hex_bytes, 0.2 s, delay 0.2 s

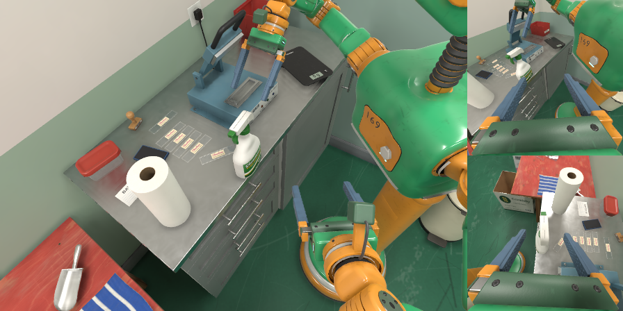R -17 457 531, -42 73 -54, -80 -2 60, 80. L 104 450 233, -1 43 90, 100 -1 2, 80. Camera 746, -10 81 58, 99 12 0

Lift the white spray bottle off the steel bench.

80080080E80D7F37EA0007FE7FF7FB800800800000
